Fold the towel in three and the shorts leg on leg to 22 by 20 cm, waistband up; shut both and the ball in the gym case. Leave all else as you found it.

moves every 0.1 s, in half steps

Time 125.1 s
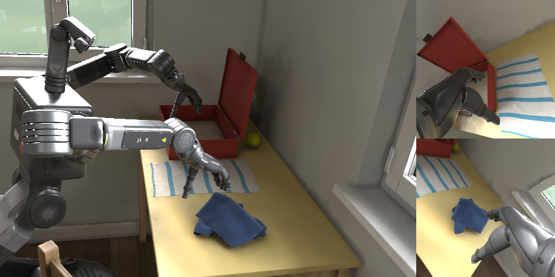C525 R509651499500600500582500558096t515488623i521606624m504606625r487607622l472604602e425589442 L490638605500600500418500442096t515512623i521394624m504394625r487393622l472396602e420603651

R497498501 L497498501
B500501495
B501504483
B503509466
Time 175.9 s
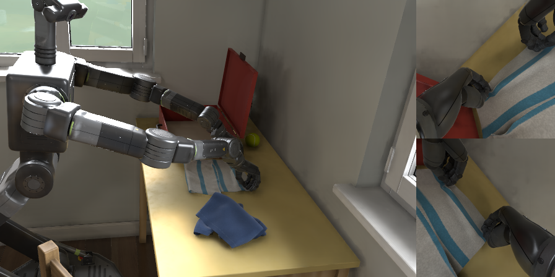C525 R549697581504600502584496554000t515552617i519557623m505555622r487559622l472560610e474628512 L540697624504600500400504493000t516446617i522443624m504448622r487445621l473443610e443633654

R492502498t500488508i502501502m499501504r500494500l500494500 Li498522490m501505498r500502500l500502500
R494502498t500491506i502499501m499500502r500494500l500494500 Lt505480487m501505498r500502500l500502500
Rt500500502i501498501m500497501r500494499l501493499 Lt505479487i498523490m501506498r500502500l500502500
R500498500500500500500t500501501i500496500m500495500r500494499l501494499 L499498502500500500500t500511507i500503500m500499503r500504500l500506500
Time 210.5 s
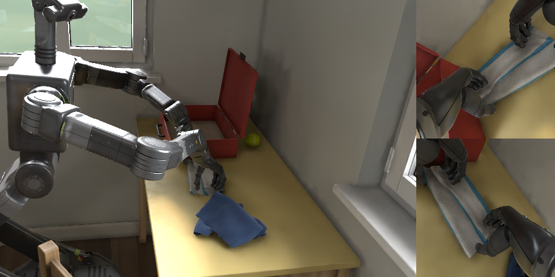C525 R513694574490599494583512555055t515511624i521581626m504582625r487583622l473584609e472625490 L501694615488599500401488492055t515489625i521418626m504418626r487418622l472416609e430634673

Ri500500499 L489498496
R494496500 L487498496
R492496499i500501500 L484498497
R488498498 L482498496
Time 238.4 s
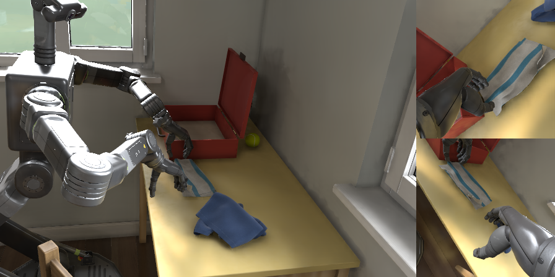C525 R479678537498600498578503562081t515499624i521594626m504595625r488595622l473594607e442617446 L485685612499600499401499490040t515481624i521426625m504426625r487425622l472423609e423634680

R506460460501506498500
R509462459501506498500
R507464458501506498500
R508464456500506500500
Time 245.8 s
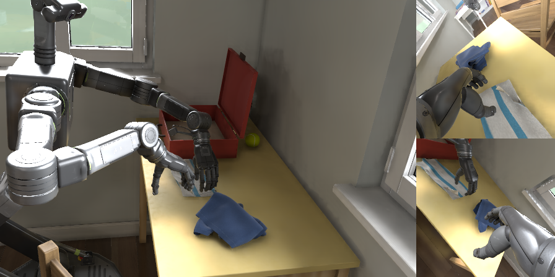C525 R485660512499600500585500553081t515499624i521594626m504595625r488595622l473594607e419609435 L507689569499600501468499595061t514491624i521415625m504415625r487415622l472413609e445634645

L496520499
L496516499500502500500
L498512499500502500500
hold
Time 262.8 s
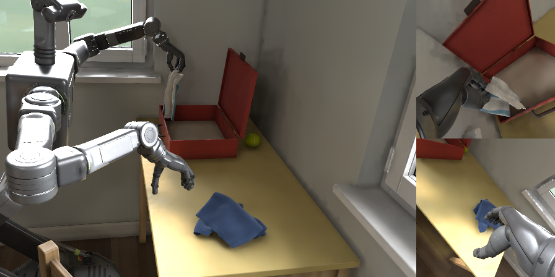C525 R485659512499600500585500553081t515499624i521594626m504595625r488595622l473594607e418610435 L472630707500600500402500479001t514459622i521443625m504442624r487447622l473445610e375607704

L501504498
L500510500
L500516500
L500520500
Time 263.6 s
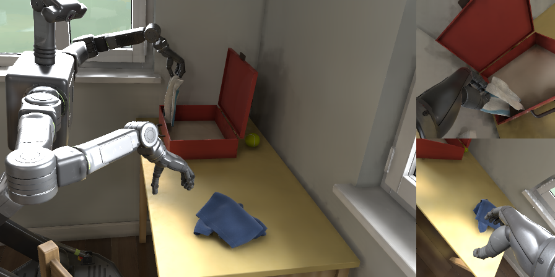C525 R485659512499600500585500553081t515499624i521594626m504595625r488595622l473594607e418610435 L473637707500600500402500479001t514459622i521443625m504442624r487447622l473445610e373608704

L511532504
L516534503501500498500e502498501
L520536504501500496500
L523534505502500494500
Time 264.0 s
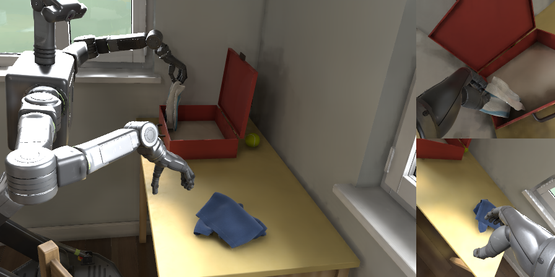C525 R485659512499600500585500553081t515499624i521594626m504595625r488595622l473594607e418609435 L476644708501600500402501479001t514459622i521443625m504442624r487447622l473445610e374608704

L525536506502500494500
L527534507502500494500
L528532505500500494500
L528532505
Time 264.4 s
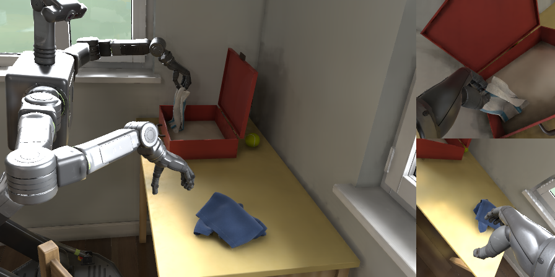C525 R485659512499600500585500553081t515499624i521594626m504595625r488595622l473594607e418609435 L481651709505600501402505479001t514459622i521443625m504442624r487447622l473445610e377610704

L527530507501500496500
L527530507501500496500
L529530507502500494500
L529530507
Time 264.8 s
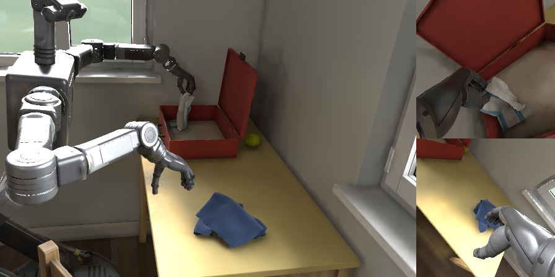C525 R485659512499600500585500553081t515499624i521594626m504595625r488595622l473594607e418609435 L487657710507600501402507479001t514459622i521443625m504442624r487447622l473445610e381612703

L530528505501500496500
L530528505501500496500
L531530508502500494500
L529530507
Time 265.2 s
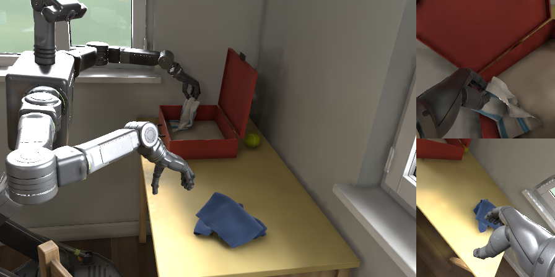C525 R485659512499600500585500553081t515499624i521594626m504595625r488595622l473594607e418609435 L493664712510599502403510480001t514459622i521443625m504442624r487447622l473445610e387614702

L529530507501500496500
L530530505501500496500
L527532507501500496500
L527530507501500496500
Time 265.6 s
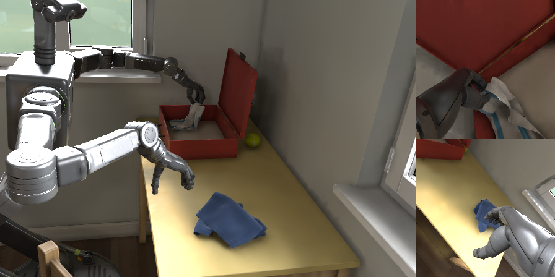C525 R485659512499600500585500553081t515499624i521594626m504595625r488595622l473594607e418609435 L499670713512599502403512480001t514459622i521443625m504442624r487447622l473445610e392617701

L527530507501500496500
L528530505501500496500
L527530507
L525528508501498496500
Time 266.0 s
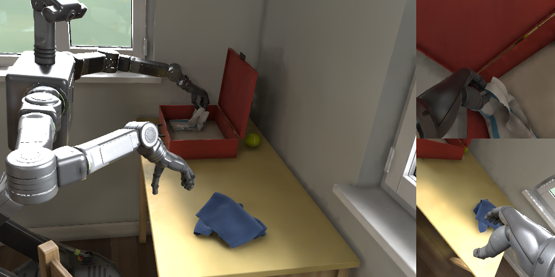C525 R485659512499600500585500553081t515499624i521594626m504595625r488595622l473594607e418609435 L505677715514599503403514480001t514459622i521443625m504442624r487447622l473445610e398621698

L523526505
L522524505501500496500
L518522504
L516520503
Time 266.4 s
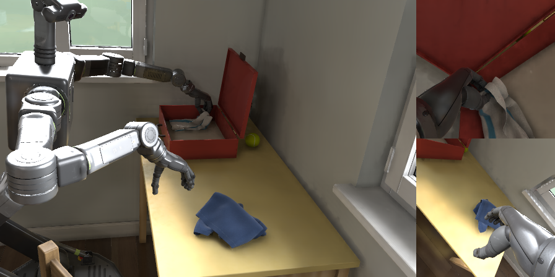C525 R485659512499600500585500553081t515499624i521594626m504595625r488595622l473594607e418609435 L510682716516599503403516480001t514459622i521443625m504442624r487447622l473445610e403624696

L516518503501500498500
L513514504
L511512504
L508508502
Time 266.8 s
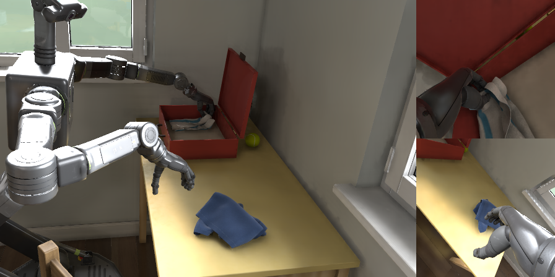C525 R485659512499600500585500553081t515499624i521594626m504595625r488595622l473594607e418609435 L512686716516599503403517480001t514459622i521443625m504442624r487447622l473445610e407626694

L504504501
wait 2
L498498499
hold
L498500499
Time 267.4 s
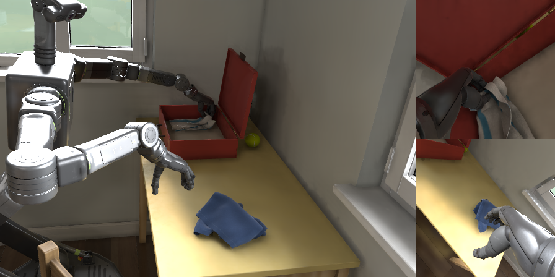C525 R485659512499600500585500553081t515499624i521594626m504595625r488595622l473594607e418609435 L513687717517599503404517480001t514459622i521443625m504442624r487447622l473445610e408627693

L498504499e500496500
L498510499e501498498
L497512501
L498516499501500498500
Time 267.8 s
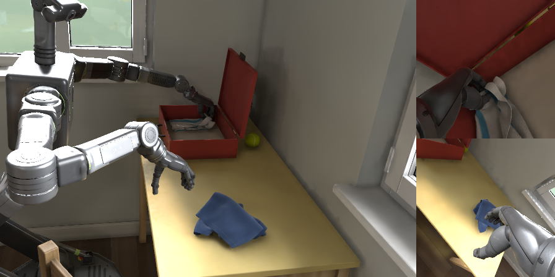C525 R485659512499600500585500553081t515499624i521594626m504595625r488595622l473594607e418609435 L513689717517599503404517480001t514459622i521443625m504442624r487447622l473445610e408627693

L497516501
L498516499
L498512499
L496508499t503492497i500506497m500502499r500498500l499498500
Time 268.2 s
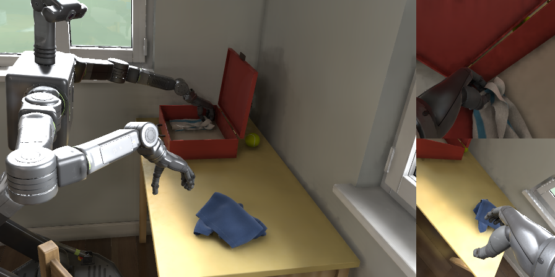C525 R485659512499600500585500553081t515499624i521594626m504595625r488595622l473594607e418609435 L513692717517598504404518480001t514459622i521443625m504442624r487447622l473445610e409629692

Lt502505501i500496500m500493501r500490500l498490501
L496500499t501519502i500485501m500484501r500479500l499484501
L496498499t501524502i500481501m500484501r501483500l501484500
L494498498i500486500m500488500r501490499l501489499
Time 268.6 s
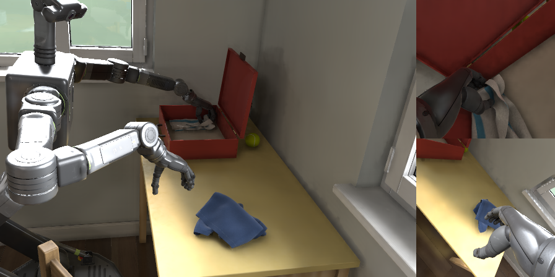C525 R485659512499600500585500553081t515499624i521594626m504595625r488595622l473594607e418609435 L513693717517598504404518480036t515478624i521427626m504426626r488428622l472428610e408629692

Lt500509500r500494499l501491499
L496498499
L496498501
hold
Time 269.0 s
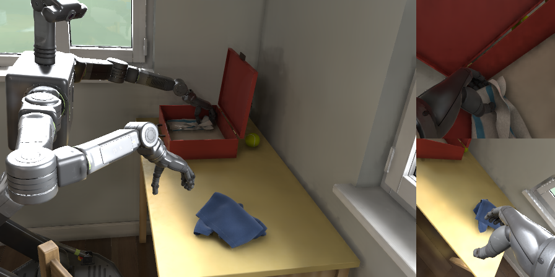C525 R485659512499600500585500553081t515499624i521594626m504595625r488595622l473594607e418609435 L512693716517598504404518480044t515483624i521423625m504423625r487423621l473421610e407629693

L494498498
hold
L494498498
hold
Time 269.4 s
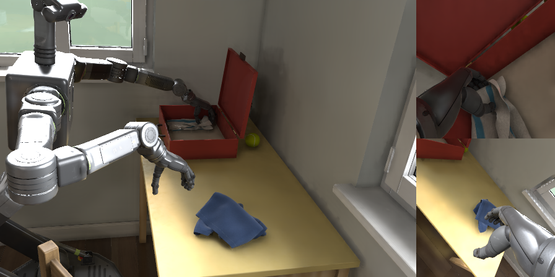C525 R485659512499600500585500553081t515499624i521594626m504595625r488595622l473594607e418609435 L511693716517598504404518480045t515483624i521423625m504423625r487423621l473421610e407629693

L496498499
L496498499
hold
L496498501
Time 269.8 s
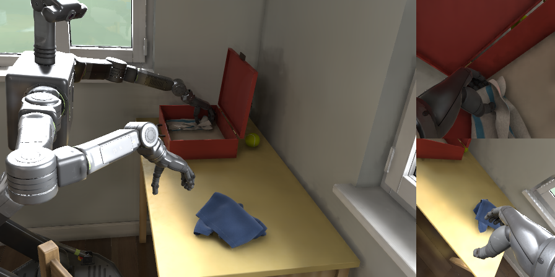C525 R485659512499600500585500553081t515499624i521594626m504595625r488595622l473594607e418609435 L511693716517598504404518480044t515483624i521423625m504423625r487423621l473421610e406629693

hold
L498496499
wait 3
L498488499
L496478499499500502500
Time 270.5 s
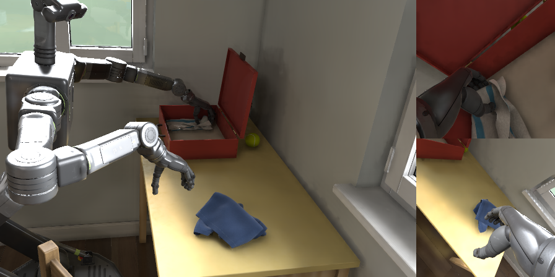C525 R485659512499600500585500553081t515499624i521594626m504595625r488595622l473594607e418609435 L511692716517598504404518480045t515483624i521423625m504423625r487423621l473421610e406628694

L494464500499500504500
L492458499498500506500
L489452496498500506500
L485450493498500506500
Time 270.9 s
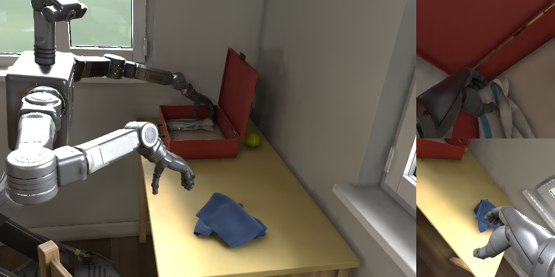C525 R485659512499600500585500553081t515499624i521594626m504595625r488595622l473594607e418609435 L509685716514599503403514480045t515483624i521423625m504423625r487423621l473421610e404625695

L483450493498500506500
L483452488498500506500
L478454484498500508500e482472511
L476456482498500508500e482472511
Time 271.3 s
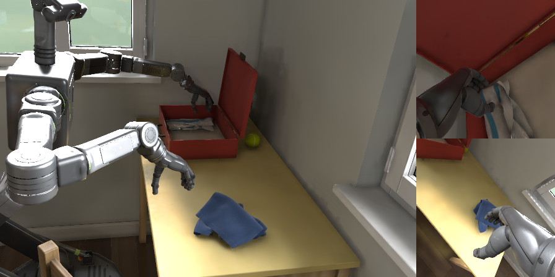C525 R485659512499600500585500553081t515499624i521594626m504595625r488595622l473594607e418609435 L506677714511599502403511479045t515483624i521423625m504423625r487423621l473421610e400620698

L475458479498500506500
L476462478500500506500
L479468481
L484476484499500504500
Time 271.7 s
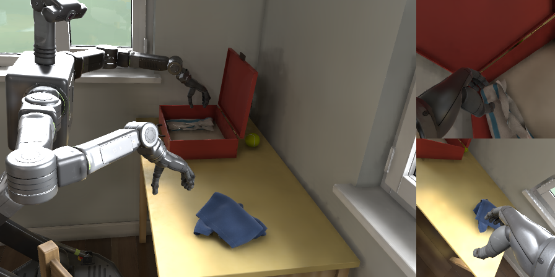C525 R485659512499600500585500553081t515499624i521594626m504595625r488595622l473594607e418609435 L501668710506600502402506479045t515483624i521423625m504423625r487423621l473421610e396616700

L490488493
hold
hold
hold
L492504504504500501500t500502500i500498500m500498500r500498500l500498500
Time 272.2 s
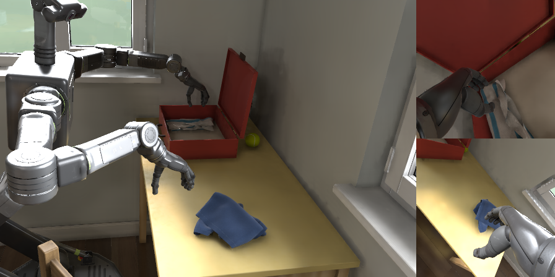C525 R485659512499600500585500553081t515499624i521594626m504595625r488595622l473594607e418609435 L500667709505600501402505479045t515483624i521423625m504423625r487423621l473421610e395615700

L485512508510500503500t500503500r500497500l500497500
L477522514513500504500t500505500i500495500m500496500r500495500l500495500
L473528519515500505500t500502500i500498500m500498500r500498500l500498500
L472534521517500505500t500505500i500495500m500496500r500496500l500496500
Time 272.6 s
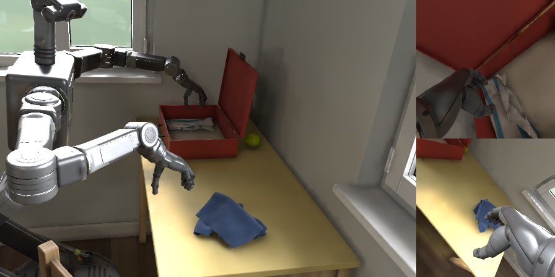C525 R485659512499600500585500553081t515499624i521594626m504595625r488595622l473594607e418609435 L496671712502600509402504480052t515487624i521419625m504419625r487419621l472416610e393616701

L477536518517500505500t500502500i500498500m500498500r500498500l500499500
L481538513516500503500t500503500i500497500m500497500r500497500l500498500
L484540512513500504500
L486544510511500504500
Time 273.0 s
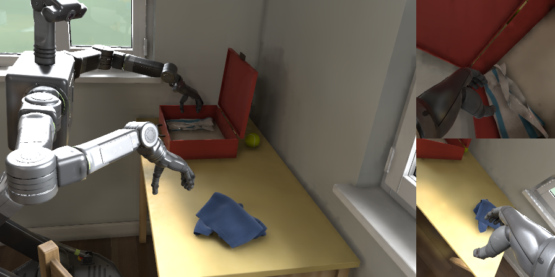C525 R485659512499600500585500553081t515499624i521594626m504595625r488595622l473594607e418609435 L492679716499598520402503480059t515490624i521416625m504416625r487416621l472414610e391618701

L491544510511500504500
L494536506
L497526503506500502500
L497514501
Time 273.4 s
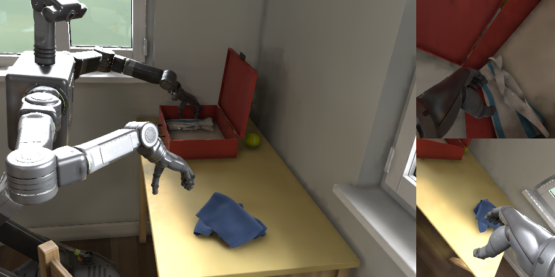C525 R485659512499600500585500553081t515499624i521594626m504595625r488595622l473594607e418609435 L490687717498597525402503480059t515490624i521416625m504416625r487416621l472414610e392620701

hold
hold
hold
L500500500
L500506500
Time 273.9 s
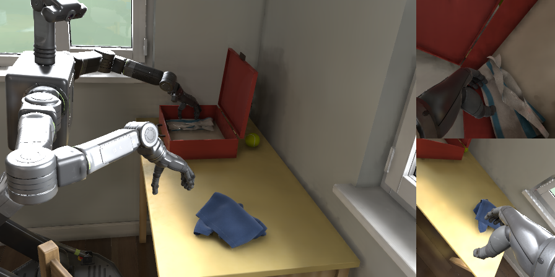C525 R485659512499600500585500553081t515499624i521594626m504595625r488595622l473594607e418609435 L490688717497597526402503480059t515490624i521416625m504416625r487416621l472414610e392620701

L500510500500498500500
L500510500
L500510500e504498499
L498510499501500498500
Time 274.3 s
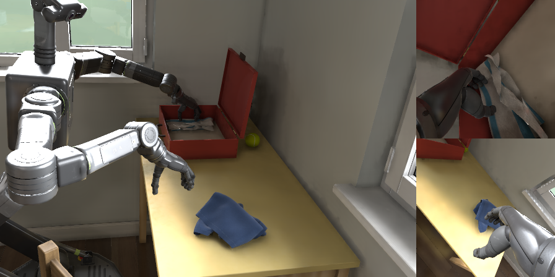C525 R485659512499600500585500553081t515499624i521594626m504595625r488595622l473594607e418609435 L490690718497597526402503479059t515490624i521416625m504416625r487416621l472414610e393621700

L500510500
L498510499
L500508500
L500504500
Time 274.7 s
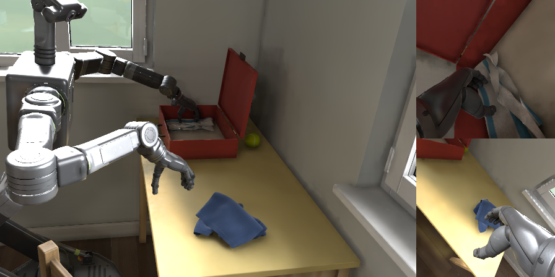C525 R485659512499600500585500553081t515499624i521594626m504595625r488595622l473594607e418610435 L490693718498597526402503479059t515490624i521416625m504416625r487416621l472414610e393621700

L500502500
L498502499
L498502499
hold
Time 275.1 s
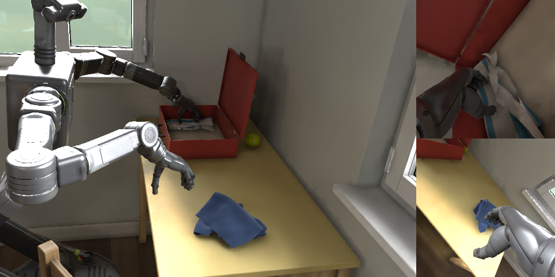C525 R485659512499600500585500553081t515499624i521594626m504595625r488595622l473594607e418610435 L490693717498597526402503479059t515490624i521416625m504416625r487416621l472414610e393622700

L500502500
hold
L500502500
L500502500
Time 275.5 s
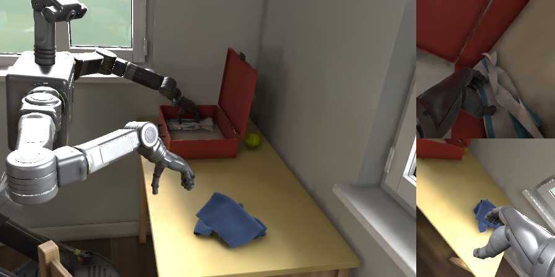C525 R485659512499600500585500553081t515499624i521594626m504595625r488595622l473594607e418610435 L490694718498597526402503479059t515490624i521416625m504416625r487416621l472414610e393622700

hold
L499502497
L499502497
L498502499
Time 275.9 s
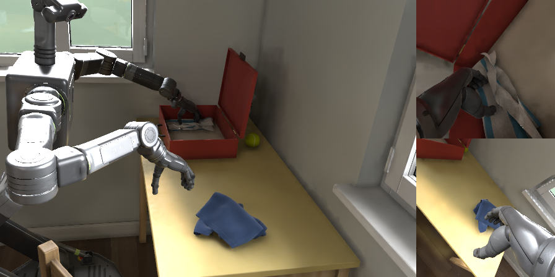C525 R485659512499600500585500553081t515499624i521594626m504595625r488595622l473594607e418610435 L490695717498597526402504479059t515490624i521416625m504416625r487416621l472414610e393622700

L500502500
L498504499
L500498500
hold
hold
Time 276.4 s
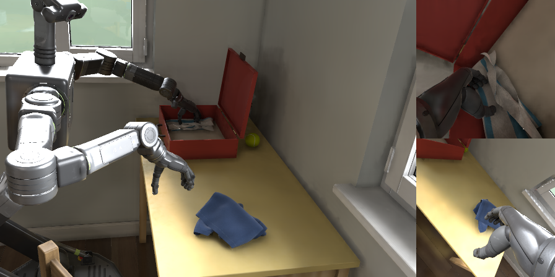C525 R485659512499600500585500553081t515499624i521594626m504595625r488595622l473594607e418610435 L490695718498597526402503479060t515491624i521416625m504416625r487416621l472414610e394623700

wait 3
L498498499
L499498496
L500496494
L501496490
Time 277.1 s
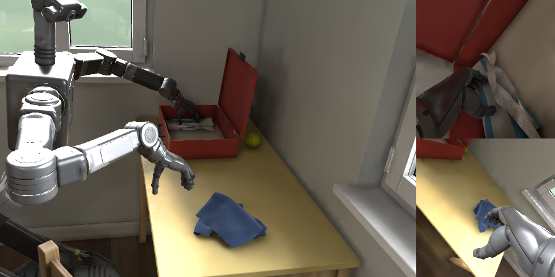C525 R485659512499600500585500553081t515499624i521594626m504595625r488595622l473594607e418610435 L490695717498597526402503479060t515491624i521416625m504416625r487416621l472414610e393623700

L502496488
L503496484
L504498480
L505498477
